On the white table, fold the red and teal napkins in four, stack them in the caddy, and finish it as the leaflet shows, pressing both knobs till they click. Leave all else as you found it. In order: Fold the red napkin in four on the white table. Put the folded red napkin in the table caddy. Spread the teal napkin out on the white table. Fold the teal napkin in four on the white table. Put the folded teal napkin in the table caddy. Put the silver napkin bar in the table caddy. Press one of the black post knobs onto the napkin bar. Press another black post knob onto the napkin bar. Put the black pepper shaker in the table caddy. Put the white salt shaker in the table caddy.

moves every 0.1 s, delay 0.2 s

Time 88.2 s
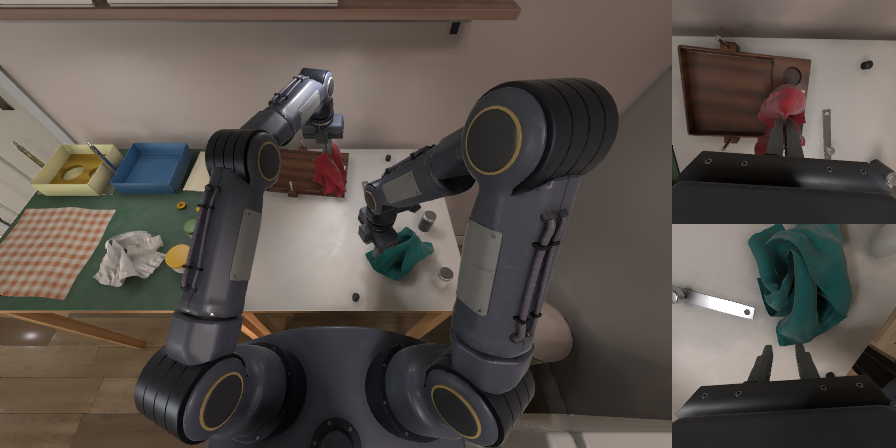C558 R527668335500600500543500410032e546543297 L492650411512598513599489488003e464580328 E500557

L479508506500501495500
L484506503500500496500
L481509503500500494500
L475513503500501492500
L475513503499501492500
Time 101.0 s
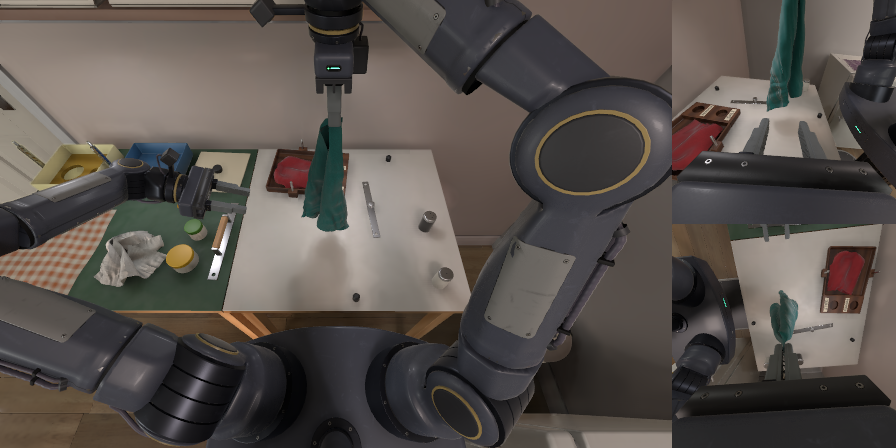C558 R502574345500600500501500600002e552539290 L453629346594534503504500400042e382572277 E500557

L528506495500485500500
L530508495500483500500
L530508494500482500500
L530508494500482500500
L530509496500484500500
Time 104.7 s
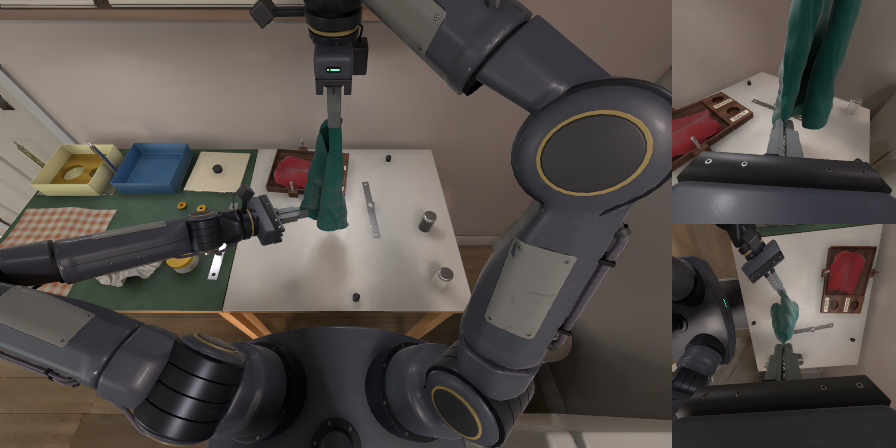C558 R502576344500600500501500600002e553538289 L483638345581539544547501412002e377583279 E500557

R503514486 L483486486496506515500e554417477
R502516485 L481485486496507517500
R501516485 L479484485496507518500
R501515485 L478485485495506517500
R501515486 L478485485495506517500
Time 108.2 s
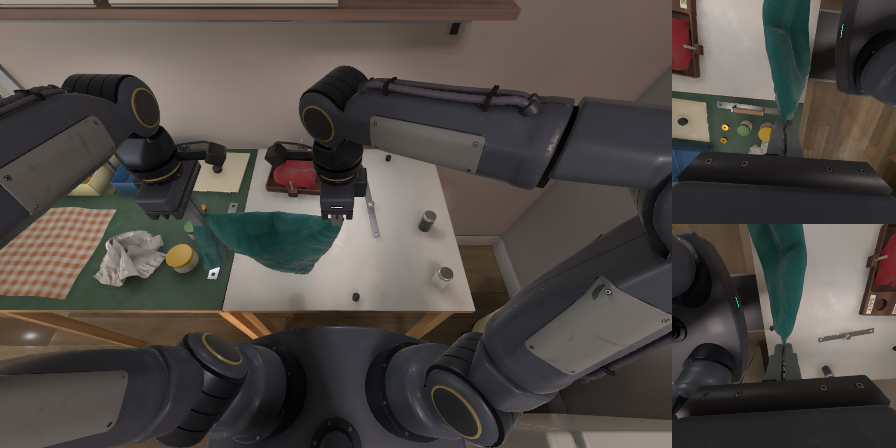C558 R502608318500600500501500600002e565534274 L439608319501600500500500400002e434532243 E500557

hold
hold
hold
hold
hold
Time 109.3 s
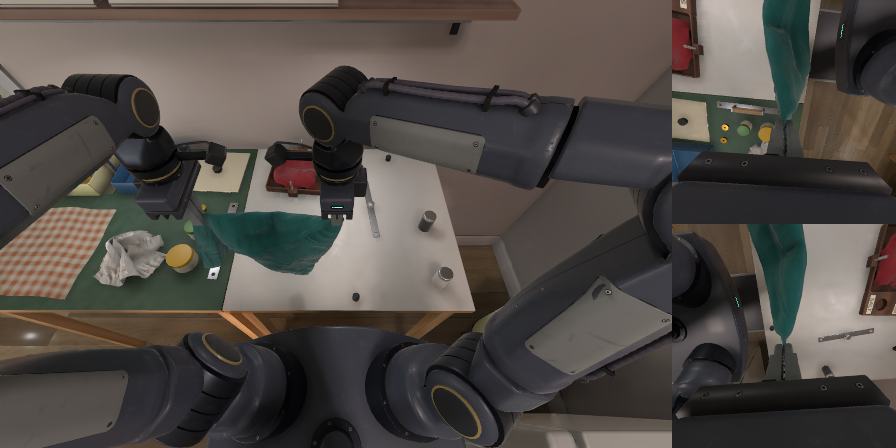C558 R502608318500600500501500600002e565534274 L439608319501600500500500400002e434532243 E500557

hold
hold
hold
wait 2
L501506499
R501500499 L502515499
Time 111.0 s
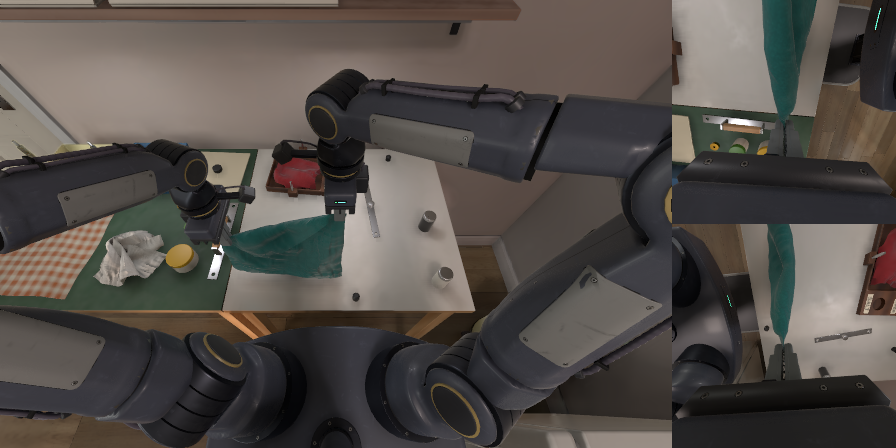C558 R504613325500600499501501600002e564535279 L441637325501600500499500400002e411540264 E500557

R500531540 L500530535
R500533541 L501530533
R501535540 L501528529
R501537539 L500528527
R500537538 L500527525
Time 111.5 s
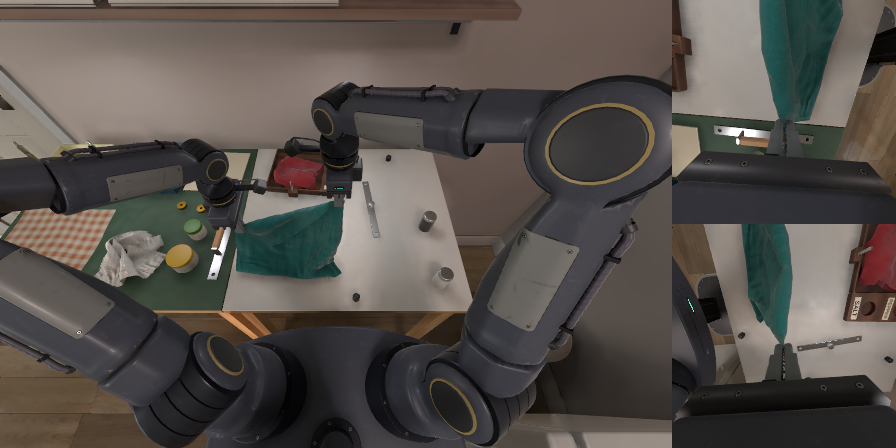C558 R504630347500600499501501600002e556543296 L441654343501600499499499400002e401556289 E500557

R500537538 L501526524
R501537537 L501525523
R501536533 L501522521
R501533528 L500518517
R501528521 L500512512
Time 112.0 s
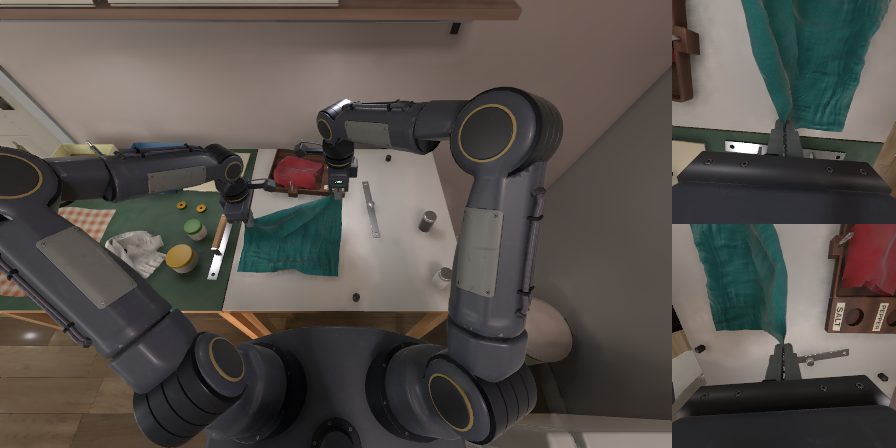C558 R504653369500600499501501600002e549557314 L442669358501600499500499400002e401569303 E500557

R501526518 L500509509
R500528517 L501508508e500512509
R500528516 L501508507e499512508
R501527515 L501507506
R501522512 L500505505
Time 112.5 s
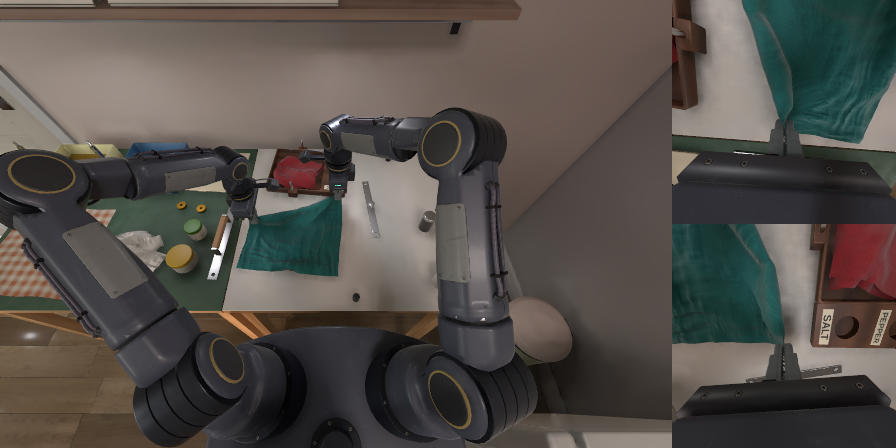C558 R504667378500600499501501600002e545570323 L442674362501600500500500400002e401575308 E500557

R500514508 L501503503
R500506503 L501501501
hold
hold
R501499499
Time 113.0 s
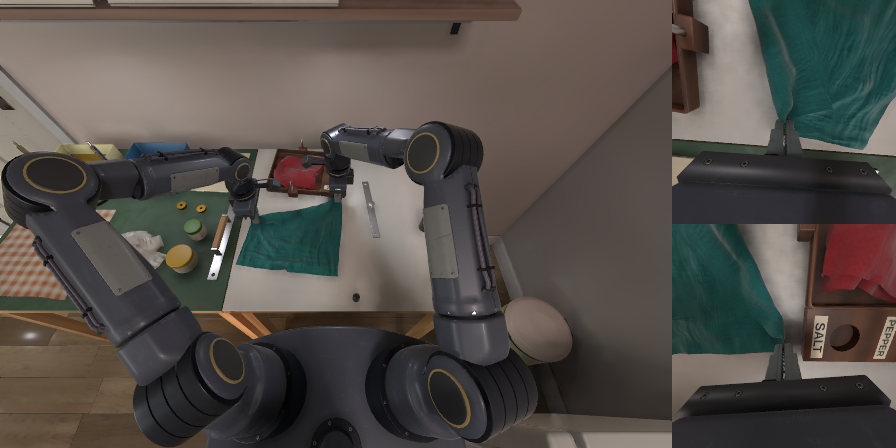C558 R504674382500600500501500600002e544576326 L442676364501600500499500400002e402577310 E500557

R501499499500499500512 L500499499500500500512
R501498499 L500498499
L501497499
R500498499
hold
hold
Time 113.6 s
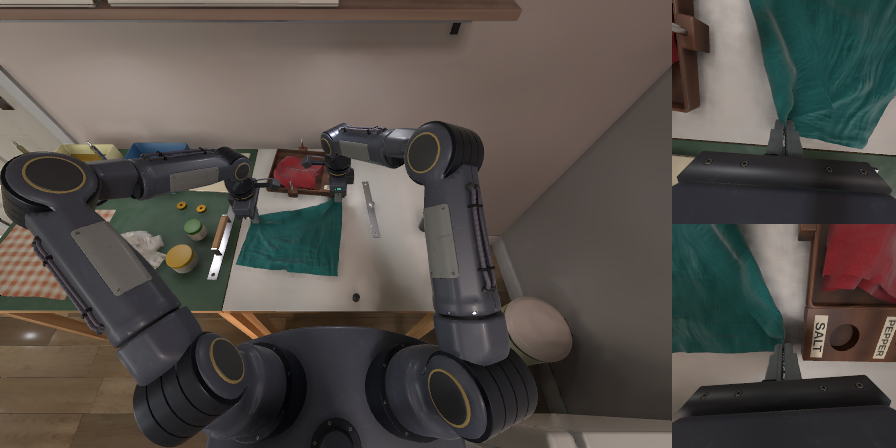C558 R504674382500600500500500600014e544576326 L442676364501600500500500400014e402577310 E500557

R501499499
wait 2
R501494499500500500518 L500494499500500501518
R501488498 L500489498
R500485492 L500485494500501500500
R499486483501501500500 L498485487500502500500
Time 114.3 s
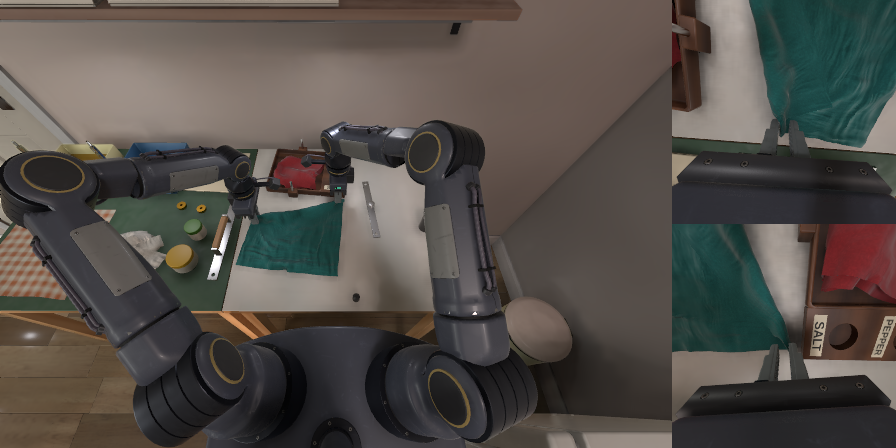C558 R504671381500600499500501600014e544575325 L441673364500600500499500400014e402575309 E500557

R498491469 L495489474500504500500
R498497458500501500500 L493495463500506500500
R497500451 L491498456500507500500
R497501448500502500500e504478484 L491499453500507500500e489484470
R497501448e503480484 L492500457500507500500
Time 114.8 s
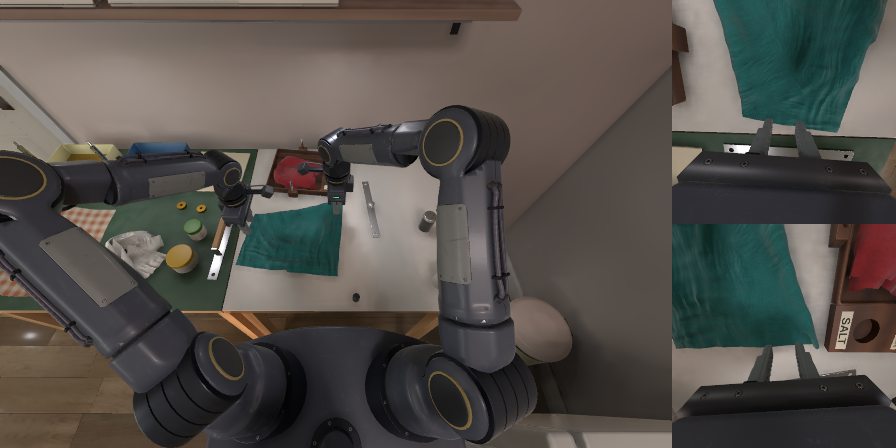C558 R503668365500600500502500600032e546563318 L438669349500600500491500400032e398566298 E500557

R497501448499501500500e499481483 L493500464500506500500
R497501448499501501500 L495499474500504500500
R497501449500502500500 L497499484
R497501453 L499499492500501500500
R498501459499501500500
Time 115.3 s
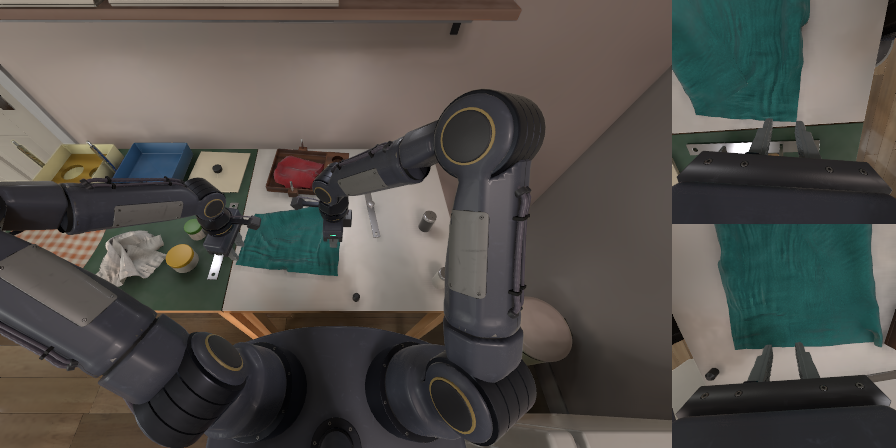C558 R500669337500600500505500600032e545552308 L434669333500600500482500402032e396560287 E500557

R499500470 L501499500
R500500482
R500500491
hold
hold
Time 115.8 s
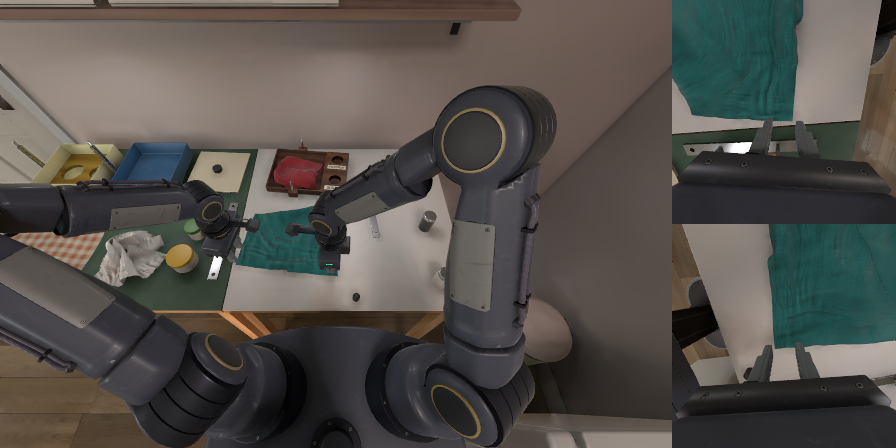C558 R499669324500600500506500600032e542548303 L434669333500600500482500402032e396560287 E500557

hold
R500505499 L502505498500499500500
R500512499501501500500 L503511498500497500500
R500518498501502500500 L503517498500496500500
R500520497 L503520497500496500500
R500517498500501501500 L503517497
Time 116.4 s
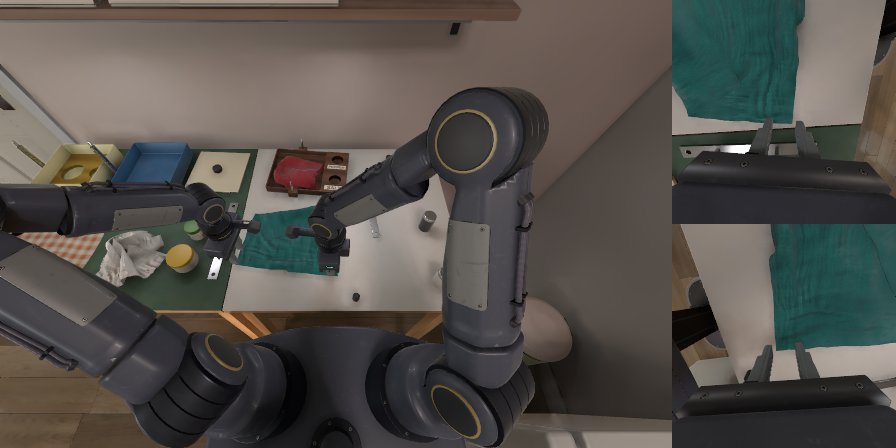C558 R499673323500600500507500600032e539550305 L435673332501600500485500401032e395562290 E500557

R500511499 L501511498
R501508499 L501508499
R501507500 L501506499
L501503499
hold
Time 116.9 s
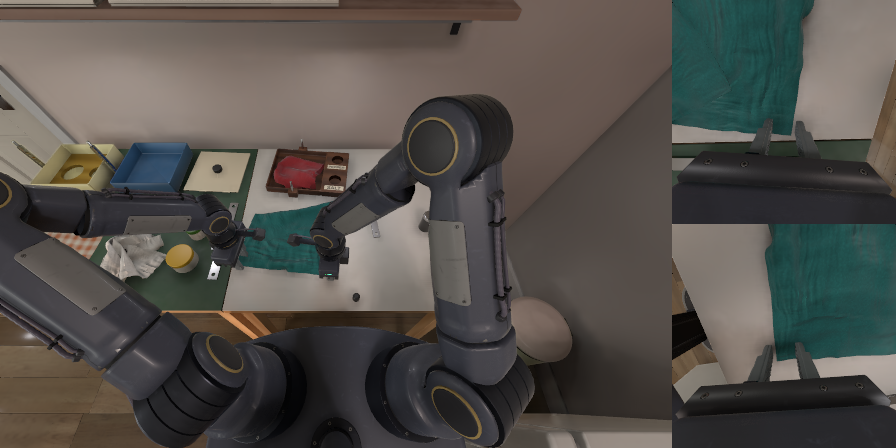C558 R499680323500600500508500600032e535554308 L435680332501600500487500401032e395566294 E500557

R501502499500500500468 L500503499499500500468
hold
hold
hold
hold
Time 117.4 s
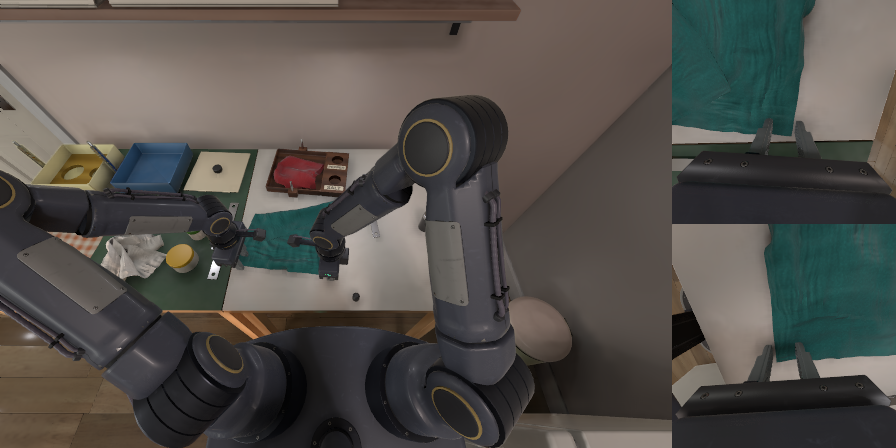C558 R499680323500600501508499600032e534554308 L435680332500600500487501401032e395566294 E500557

hold
hold
hold
hold
hold
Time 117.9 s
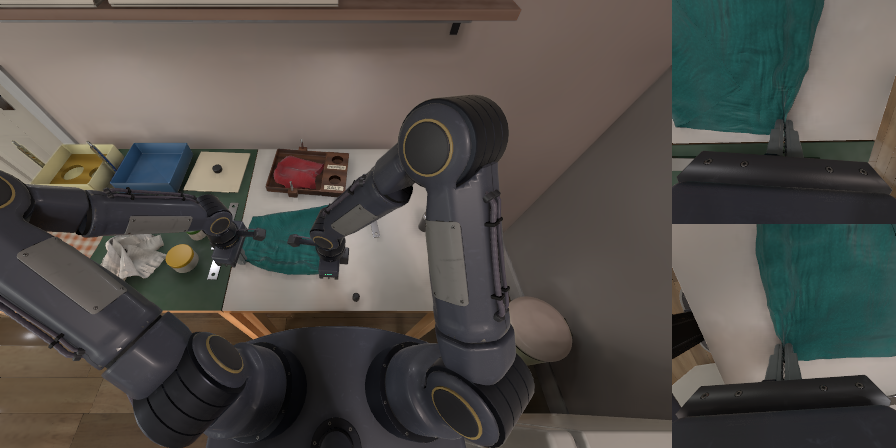C558 R499680323500600501508499600002e534553308 L435680332500600501487501401002e395566294 E500557

R501496498 L501497496
R501488497 L501489495499499500500
R502474497500499500500 L502473494500498500500
R503461497 L502460492500498500500e506474473
R503452496500498500500 L503451490500498500500e509470466
R503447495 L503447489500498500500e514468461
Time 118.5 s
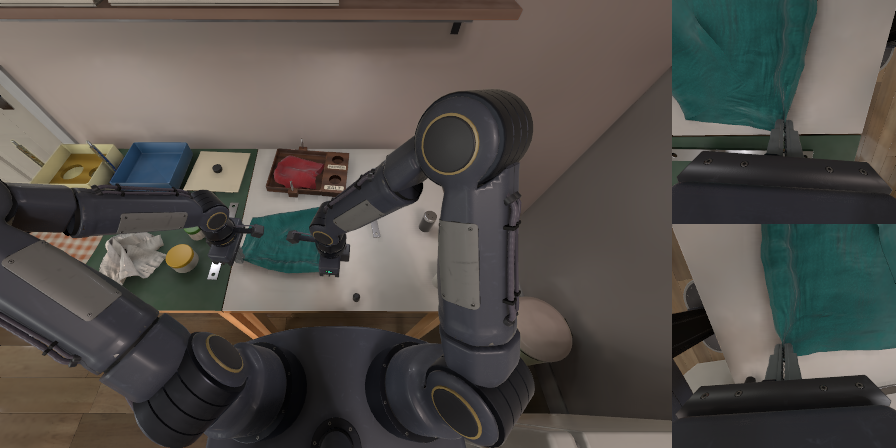C558 R499670322500600501508499600002e541548303 L436670330501600500489500401002e397559286 E500557

R503447495500498500500 L503447489500498500500
R503447496 L503447489499497500500
R503448496499499500500 L503447490499497500500
R503447496499498500500 L503447490500497500500
R503447496 L503446490500497500500
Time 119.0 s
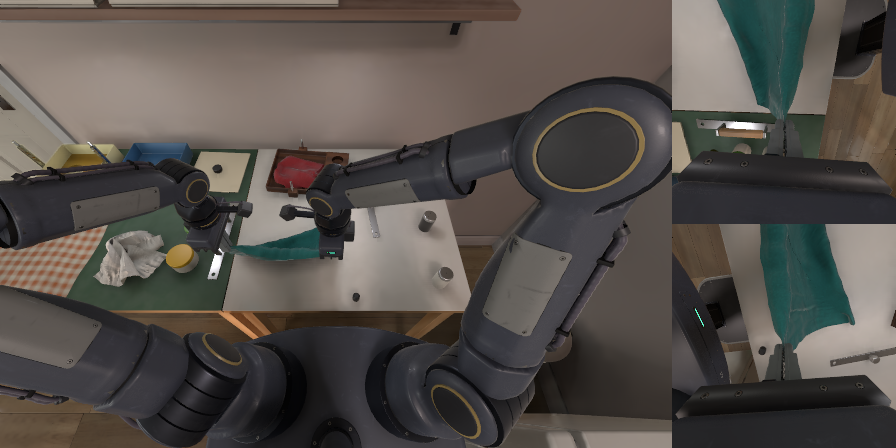C558 R500639320499600500504500600002e556538288 L437639324500600500495500400002e409541264 E500557

R503447496500498500500 L503446489
R503451496 L503450490499498500500
R502457496500499499500 L503457491
R501470497500499499500 L501470494500498499500
R501481498 L500481496
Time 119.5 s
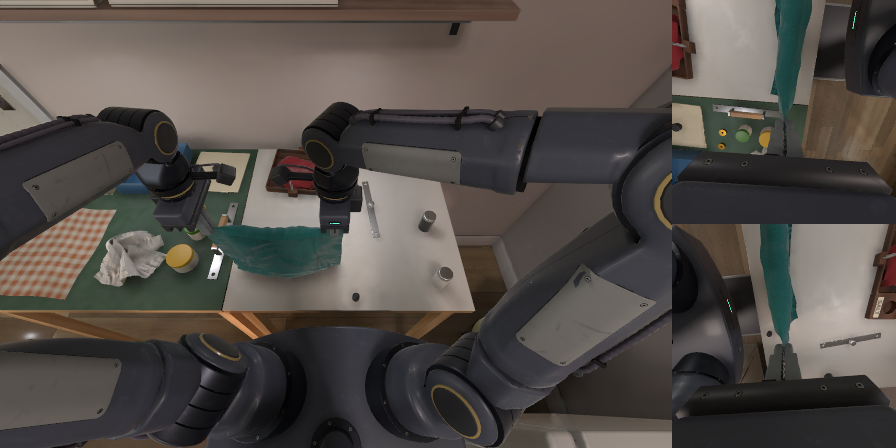C558 R501615319500600500502500600002e564534277 L438615320500600500498500400002e431532246 E500557

R501491499 L500491497
hold
hold
hold
hold
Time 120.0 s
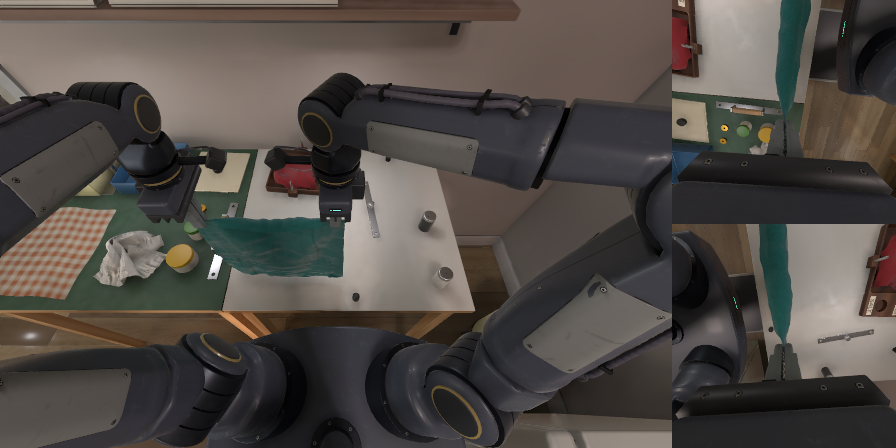C558 R502610318500600500501500600002e565534275 L438610319501600500499500400002e435531243 E500557

hold
hold
hold
hold
hold
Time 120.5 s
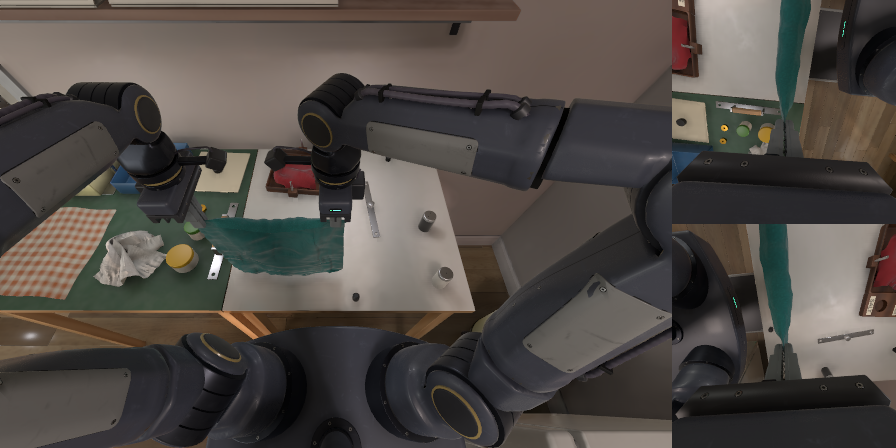C558 R502610319500600500501500600002e565534275 L438610319501600500499500400002e435531243 E500557

L501499499
hold
hold
hold
hold
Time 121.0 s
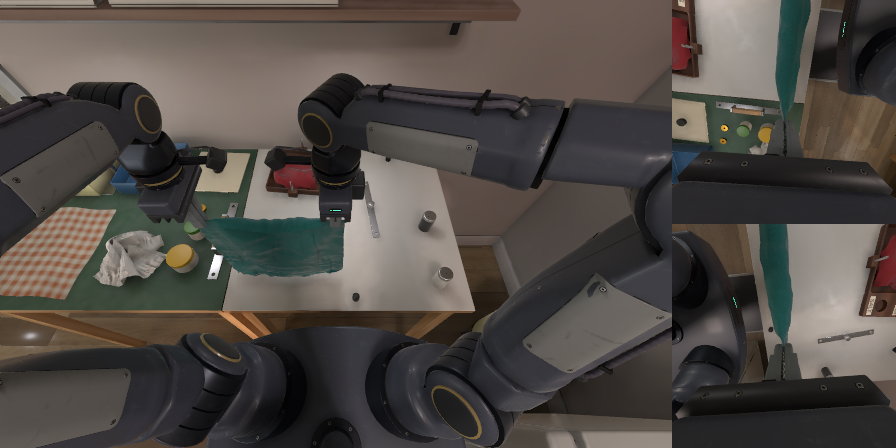C558 R502610319500600500501500600002e565534275 L438610319501600500499500400002e435531243 E500557

hold
hold
hold
hold
hold
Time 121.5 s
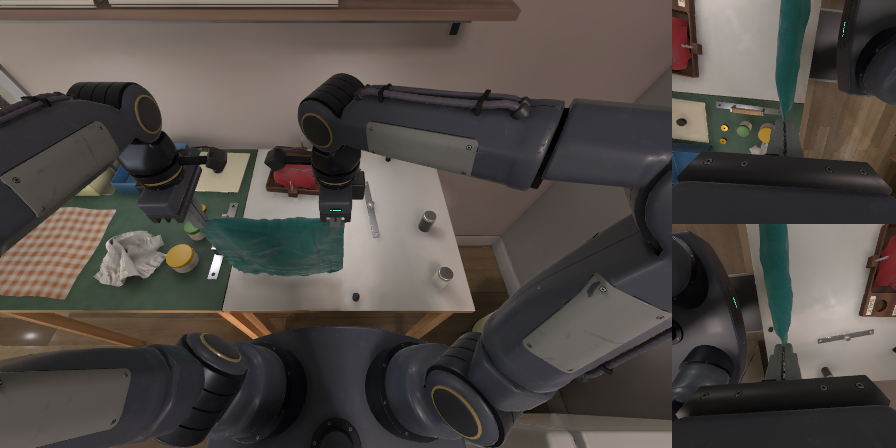C558 R502610319500600500501500600002e565534275 L438610319501600500499500400002e435531243 E500557

hold
hold
hold
hold
hold
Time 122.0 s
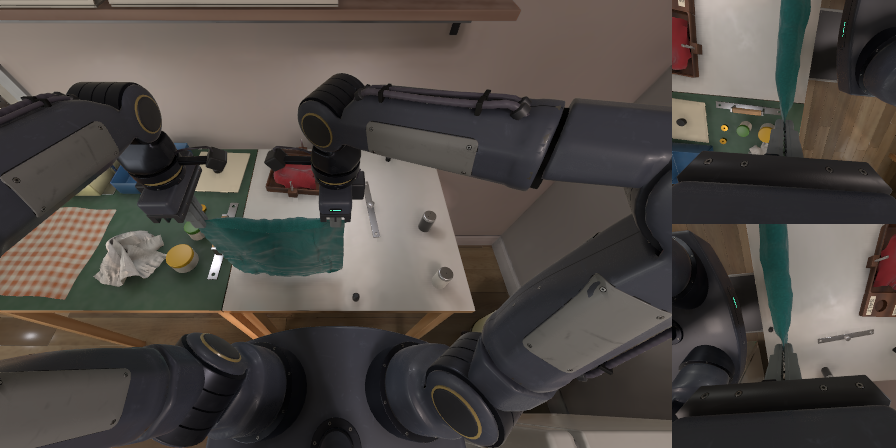C558 R502610319500600500501500600002e565534275 L438610319501600500499500400002e435531243 E500557

hold
hold
R500502504 L500502504
R500506510 L500506511
R500514521 L499514521
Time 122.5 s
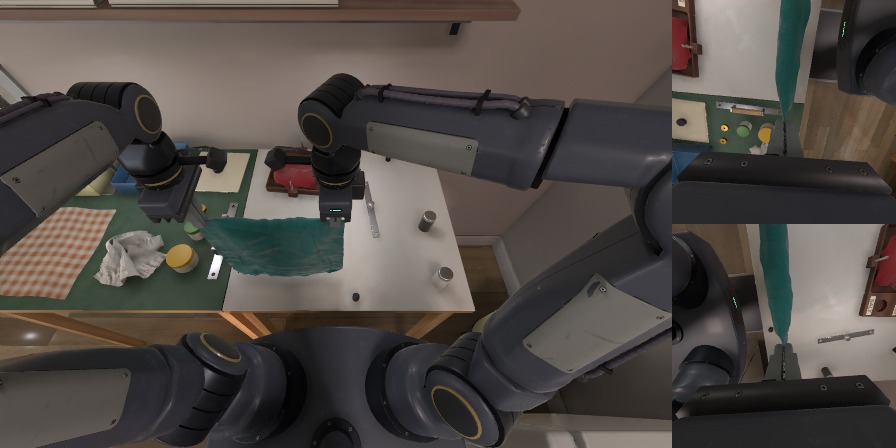C558 R502611320500600500501500600002e564534276 L438611320501600500499500400002e434531244 E500557

R500520530 L500520529
R500525537 L500525537e436530553
R500529541 L500528541
R501531542 L500531543
R501530540 L502530541
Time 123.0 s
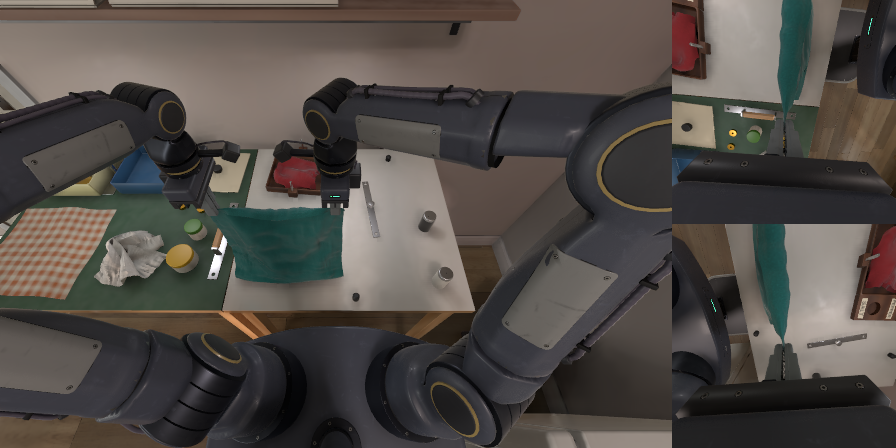C558 R502622336500600500501500600002e559538288 L438622336501600500499500400002e407543267 E500557

R501530540 L502530540
R501530541 L500531540
R500530540 L500531540
R501530540 L500530539e500532541
R501528537 L500528537e502531537
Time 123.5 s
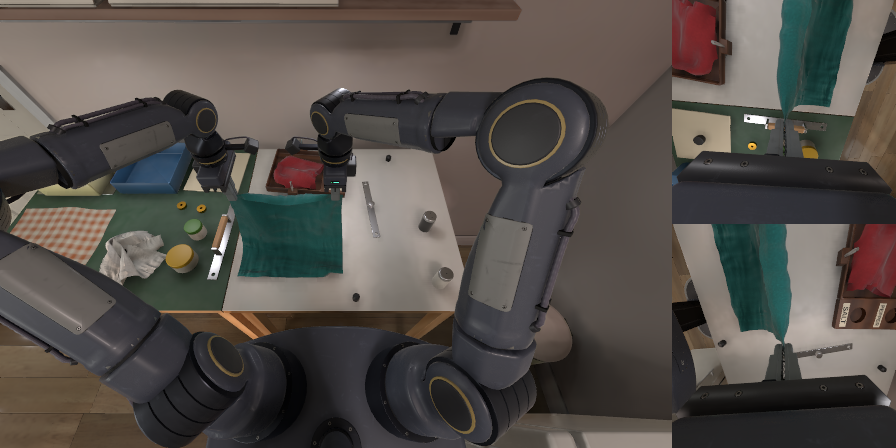C558 R502639358500600500501500600002e552549306 L439639359501600500500500400002e400560293 E500557

R501524531 L500523531e505526530
R500517522 L500516522
R501510513 L500509513
R501503505 L500503505
hold
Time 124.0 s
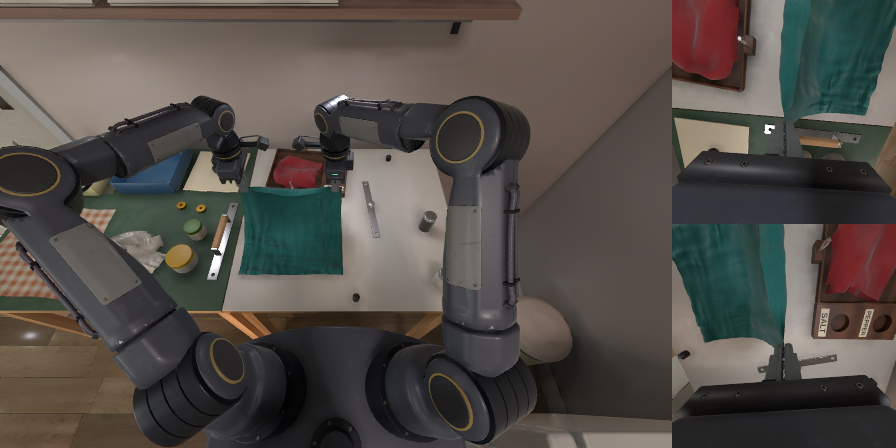C558 R502650373500600500501500600002e547560316 L439650374501600500499500400002e402572306 E500557

hold
hold
R501500494 L501500494
R501502487 L501502487
R502505476 L500505477
R503509467 L500509467
